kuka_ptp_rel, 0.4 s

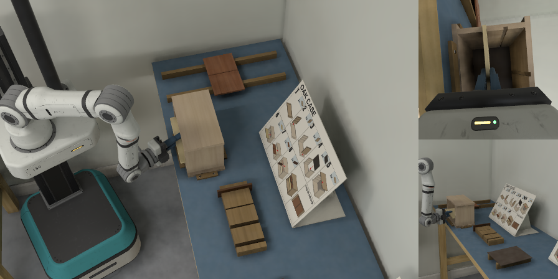R joints -40 65 123 -57 -95 -97, 312 455 74, -12 99 0, 0 0 100, 8. Torso joints 561. Base. Camera 1408 -20 1680, -52 28 -81, 53 85 -4

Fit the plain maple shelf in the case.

PTP_REL {A1 -1.35, A2 0.01, A3 -2.46, A4 1.49, A5 1.28, A6 2.14}
GRIP(0.1)
